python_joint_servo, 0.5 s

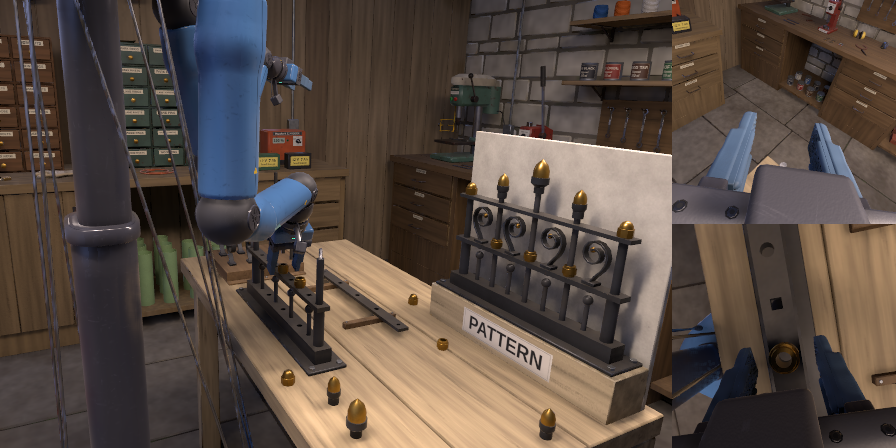R joints -46 -12 106 17 -77 -46, 274 74 154, 0 40 -92, 100 1 0, 54. L joints 34 10 141 0 -78 0, 491 496 578, 79 54 -29, 57 -82 0, 50. Torso joints 831. Base. Camera -166 -1034 573, 45 86 -25, 89 -45 3
right.servo_j([-0.802, -0.214, 1.857, 0.291, -1.348, -0.802])
right.gripper.move(0.054)
left.servo_j([0.596, 0.167, 2.465, -0.005, -1.353, 0.003])
left.gripper.move(0.050)
torso.move(0.831)
base.move(0.000, 0.000, 0.000)

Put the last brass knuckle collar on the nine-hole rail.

right.servo_j([-0.734, -0.216, 1.977, 0.285, -1.464, -0.775])
left.servo_j([0.595, 0.167, 2.465, -0.006, -1.352, 0.003])
